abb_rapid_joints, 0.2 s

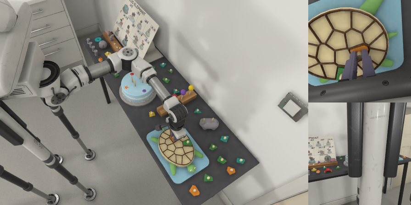R joints -32 87 96 97 94 84 96, 741 -151 836, 0 -1 -100, -31 95 -1, 11. Torso joints 644. Base. Camera 567 -597 1828, 9 56 -83, 99 -16 0
MoveAbsJ [-32.2,86.6,96.5,97.5,94.0,83.7,96.3], vmax, fine, tool0;
g_MoveTo 11.3;
Set_torso [644.1];
Set_base [0.0,0.0,0.0];

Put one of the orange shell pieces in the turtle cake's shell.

MoveAbsJ [-32.2,86.6,96.5,97.4,94.0,83.6,96.3], vmax, fine, tool0;
g_MoveTo 26.3;
